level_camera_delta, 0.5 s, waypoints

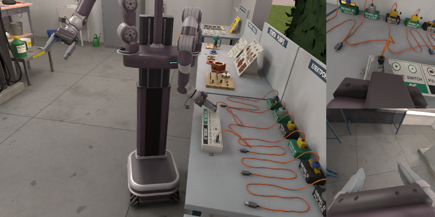R -501 355 1159, -37 63 -68, -93 -28 24, 94. L 343 678 1272, 86 49 -14, -16 0 -99, 17. Base. Camera 1605, 3 48 88, 100 -6 0

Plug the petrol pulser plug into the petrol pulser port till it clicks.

R500500501500500500500 L501517500501500505483
